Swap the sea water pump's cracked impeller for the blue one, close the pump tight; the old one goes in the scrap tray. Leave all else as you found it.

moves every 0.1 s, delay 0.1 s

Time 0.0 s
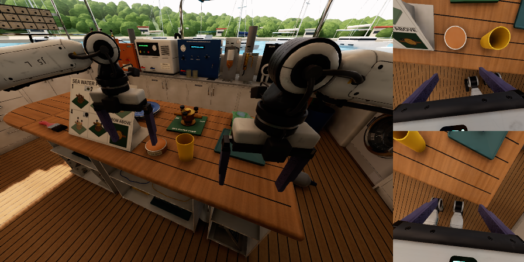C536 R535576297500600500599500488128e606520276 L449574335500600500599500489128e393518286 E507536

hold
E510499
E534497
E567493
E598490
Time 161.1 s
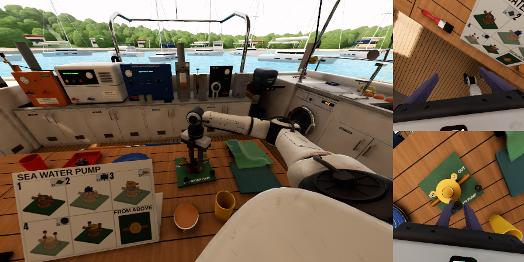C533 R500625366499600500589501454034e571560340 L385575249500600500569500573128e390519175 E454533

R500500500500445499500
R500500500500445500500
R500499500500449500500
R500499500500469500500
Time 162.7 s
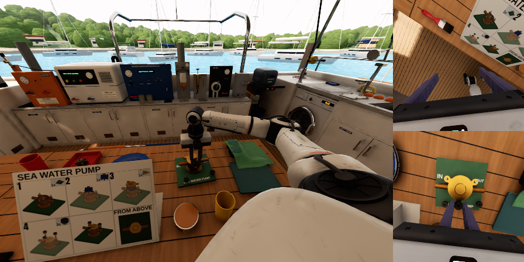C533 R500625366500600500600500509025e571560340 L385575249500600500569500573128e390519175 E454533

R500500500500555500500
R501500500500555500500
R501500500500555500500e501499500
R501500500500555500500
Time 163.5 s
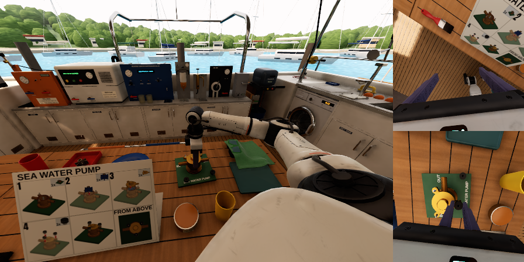C533 R500625366500600500499500400025e570561339 L385575249500600500569500573128e390519175 E454533

R502500499500555499500
R502500499499555500500
R502500499499555500500
R501500499499554499500
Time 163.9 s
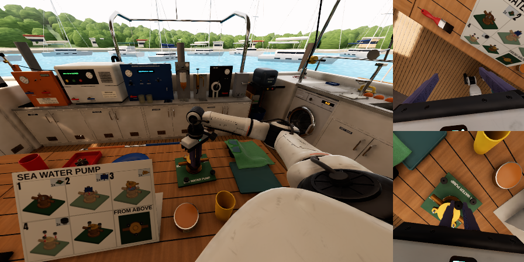C533 R500625366499600501425500434025e571563339 L385575249500600500569500573128e390519175 E454533

R501500499499554500500
R501500499500555500500
R501500499500555500500
R500500499499555500500
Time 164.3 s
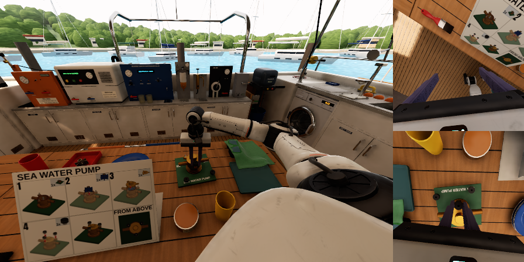C533 R500625366500600501401500512025e570564339 L385575249500600500569500573128e390519175 E454533

R500500499499555500500
R500500499500555500500
R500500499500551500510
R500500499500531500509
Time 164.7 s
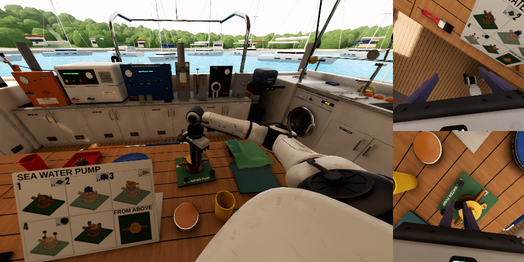C533 R500625366500600500442500582025e569566338 L385575249500600500569500573128e390519175 E454533

R500500499500510500500
hold
R500500500500496500500
R500500500500477500500
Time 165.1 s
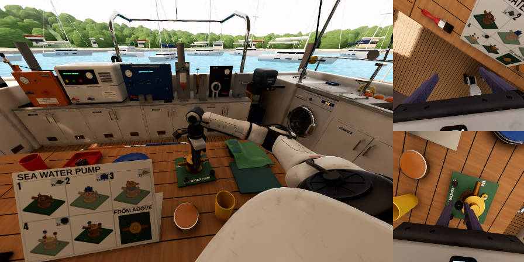C533 R500625366500600500467500594034e569567338 L385575249500600500569500573128e390519175 E454533

R500500501500456500500
R500500501500447500500
R500500500500446500500
R500500500500445500500
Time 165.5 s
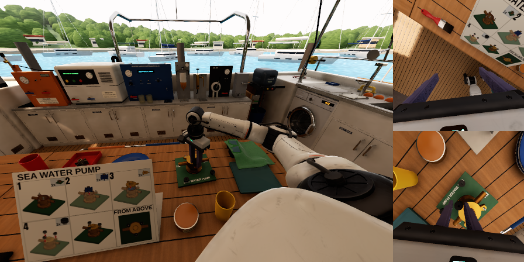C533 R500625366500600500422500563034e569566339 L385575249500600500569500573128e390519175 E454533

R500500500500445500500
R500500500500445500500
R500500500500445500500
R500500500500445500500
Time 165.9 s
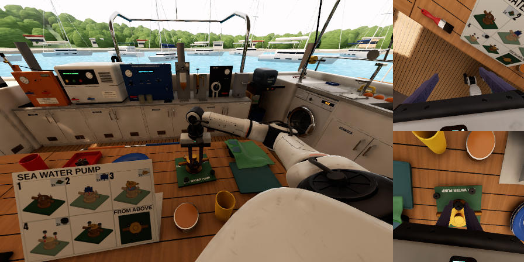C533 R500625366500600500401500484034e570564339 L385575249500600500569500573128e390519175 E454533

R500500500500446500500
R500500500500446500500
R500500500500445500500
R500500500500445500500
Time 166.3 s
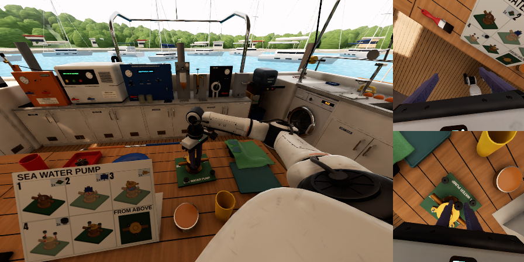C533 R500625366500600500454500411034e570562339 L385575249500600500569500573128e390519175 E454533

R500499500500445500500
R500499500500445500500
R500500500500445500500
R500500500500446500500
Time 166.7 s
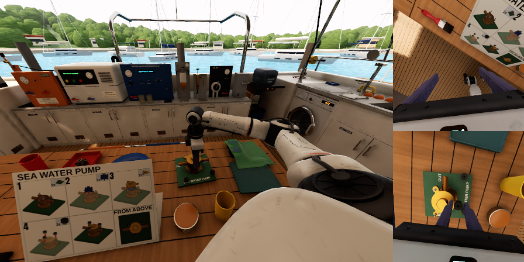C533 R500625366500600501526501403034e571561339 L385575249500600500569500573128e390519175 E454533

R500500500500446500500
R500500500500445499500
R500500500500445499500
R499500500500445500500
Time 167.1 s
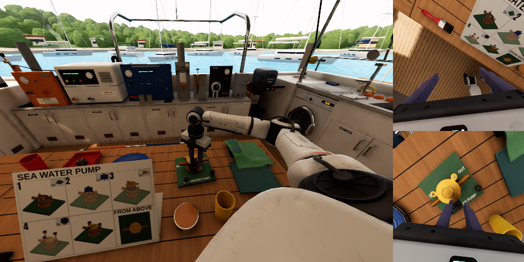C533 R500625366500600501589500454034e571560340 L385575249500600500569500573128e390519175 E454533

R500500500500445500500
R500500500500445500500
R500500500500449500500
R500500500500469500500
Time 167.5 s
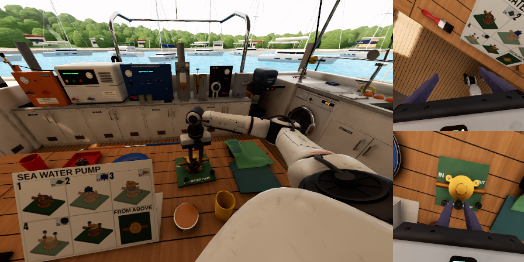C533 R500625366500600500594500535034e571559340 L385575249500600500569500573128e390519175 E454533

hold
R500500500500499499500
R500500500500500499466
R500501500500500500500
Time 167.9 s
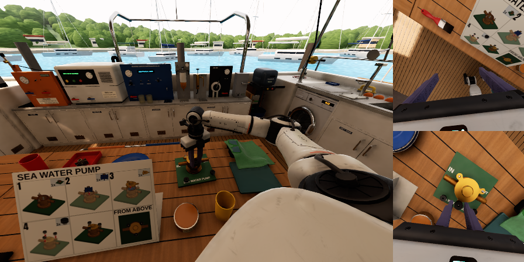C533 R500625366500600500580500560034e570559340 L385575249500600500569500573128e390519175 E454533

hold
hold
hold
hold
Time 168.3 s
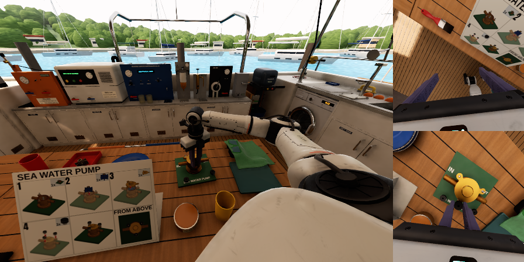C533 R500625366500600500580500560025e571559340 L385575249500600500569500573128e390519175 E454533

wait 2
R500500500500523500500
R500500500500546500500
R500500500500554500500
R500500500500555500500e501498500
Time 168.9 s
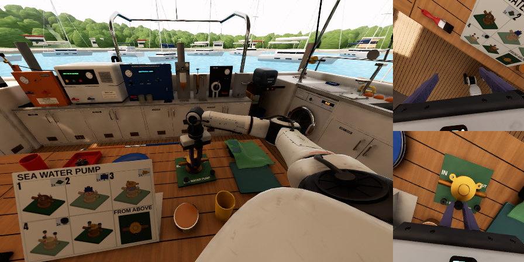C533 R500625366500600500598500519025e570560340 L385575249500600500569500573128e390519175 E454533

R500500500500555500500
R500500500500555500500
R501500500500555500500
R501500500500555500500
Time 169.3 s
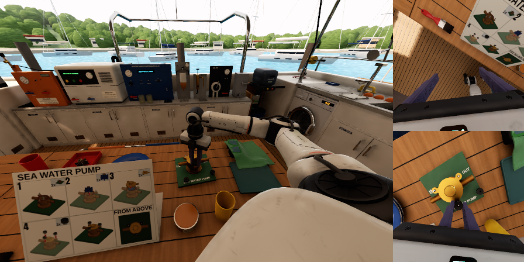C533 R500625366500600500586500448025e570560340 L385575249500600500569500573128e390519175 E454533

R501500500500555500500
R501500500500555500500
R501500500500555500500
R502500499500555500500
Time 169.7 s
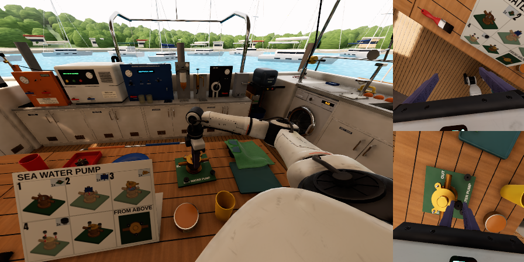C533 R500625366500600500519500402025e570561340 L385575249500600500569500573128e390519175 E454533

R501500499500555500500
R501500499500554500500
R502500499500554500500
R501500499500555500500
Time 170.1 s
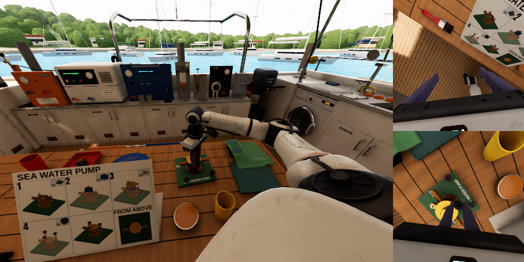C533 R500626366500600500440500420025e570563339 L385575249500600500569500573128e390519175 E454533

R501500499500555500500
R501500499500555500500
R501500499500555500500
R500500499500555500500
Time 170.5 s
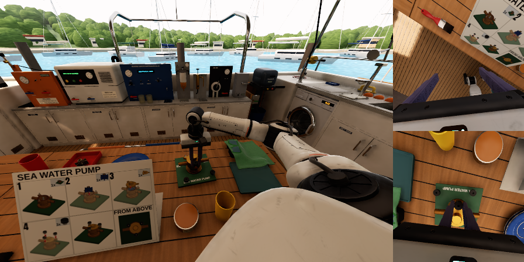C533 R500626366500600500400500501025e570564339 L385575249500600500569500573128e390519175 E454533

R500500499500554500500
R500500499500554500500
R500500499500555500500
R500500499500551500510
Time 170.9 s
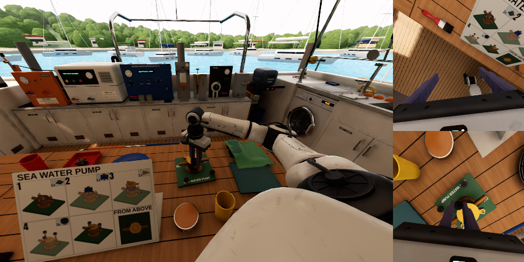C533 R500626366500600500434500575025e569566338 L385575249500600500569500573128e390519175 E454533

R500500499500532500509
hold
hold
R500499500500496500500
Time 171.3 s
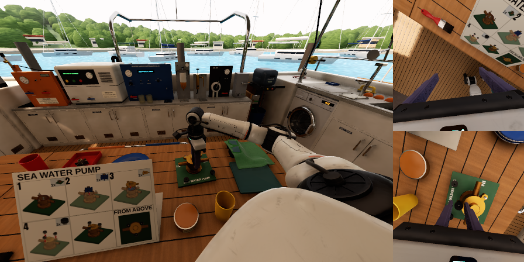C533 R500626366500600500467500594035e569567338 L385575249500600500569500573128e390519175 E454533

R500499500500477500500
R500500500500456500500
R500500500500447501500
R500500501500445501500
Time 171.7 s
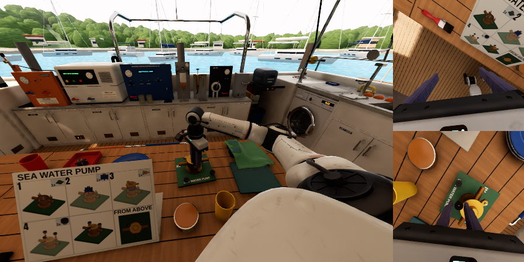C533 R500626366500600500437500578034e569566338 L385575249500600500569500573128e390519175 E454533

R500500500500445500500
R500500500501445500500
R500500501501445500500
R500500500500446500500
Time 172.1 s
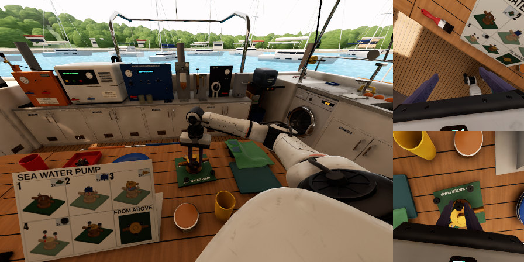C533 R500625366500600501400500495034e570564339 L385575249500600500569500573128e390519175 E454533

R500500500500446500500
R500500500500445500500
R500500500500445500500
R500500500500445500500
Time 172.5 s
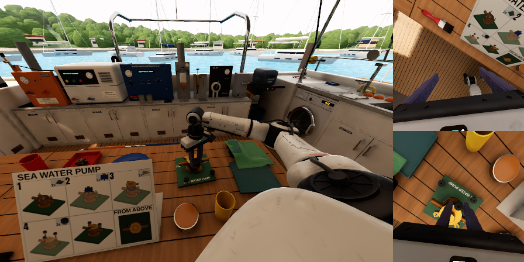C533 R500626366500600500429500429034e570563339 L385575249500600500569500573128e390519175 E454533

R500500500500445500500
R500500500500446500500
R500500500500446500500
R500500500500445500500
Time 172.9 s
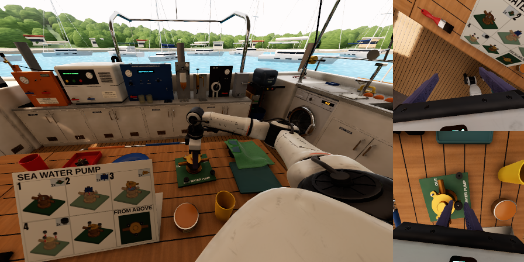C533 R500626366500600500505500400034e570562339 L385575249500600500569500573128e390519175 E454533

R500500500500445500500
R500500500500445500500
R500500500500445500500
R500500500500445500500
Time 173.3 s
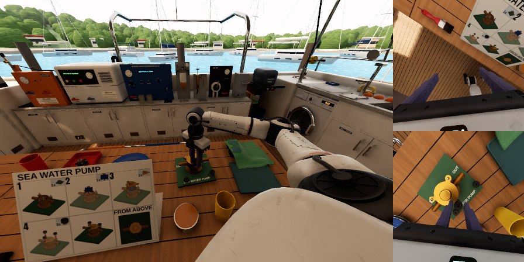C533 R500626366500600500577500437034e571561340 L385575249500600500569500573128e390519175 E454533

R500500500500446500500
R500500500500446500500
R500500500501445500500
R500500500501449500500
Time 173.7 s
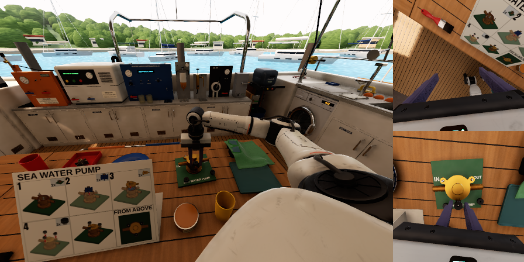C533 R500626366500600500599501514034e571560340 L385575249500600500569500573128e390519175 E454533

R500500500500468499500
R500500500
hold
R500500500500500500466
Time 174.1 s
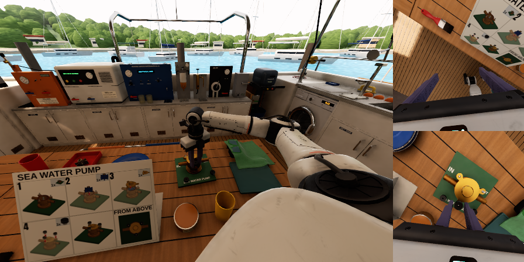C533 R500626366500600500580500560034e570559340 L385575249500600500569500573128e390519175 E454533

hold
hold
hold
R500500500500504500500
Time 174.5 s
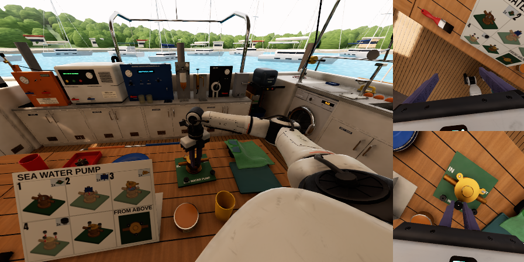C533 R500626366500600500580500560025e570559340 L385575249500600500569500573128e390519175 E454533

R500500500500524500500
R500500500500544500500
R500500500500553500500
R500500500500555500500e501498500
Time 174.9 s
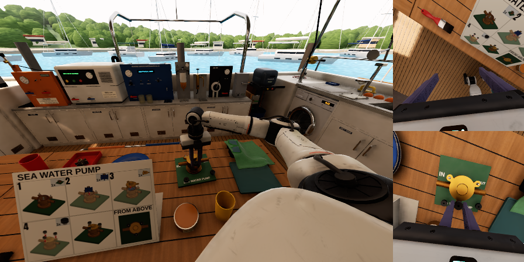C533 R500626366500600500598500519025e570560340 L385575249500600500569500573128e390519175 E454533

R500500500500555500500
R500500500500554500500
R501500500500554500500
R501500500500555500500
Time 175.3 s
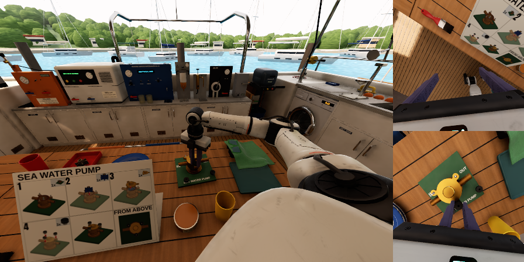C533 R500626366500600500574500432025e570560340 L385575249500600500569500573128e390519175 E454533

R501500500500555500500
R501500500500555500500
R502500500500555500500
R502500500500555500500
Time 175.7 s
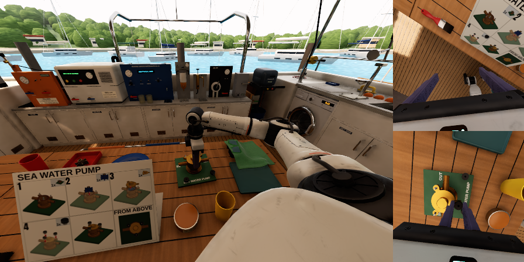C533 R500626366500600500509500400025e570561340 L385575249500600500569500573128e390519175 E454533

R502500499500555500500
R502500499500555500500
R502500499500555500500
R501500499500555500500
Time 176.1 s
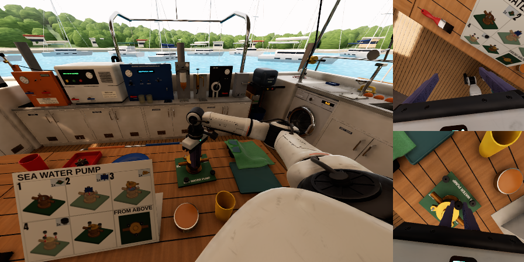C533 R500626366499600500432500427025e570563339 L385575249500600500569500573128e390519175 E454533

R501500499500555500500
R501500499499555500500
R501500499499554500500
R501500499499554500500
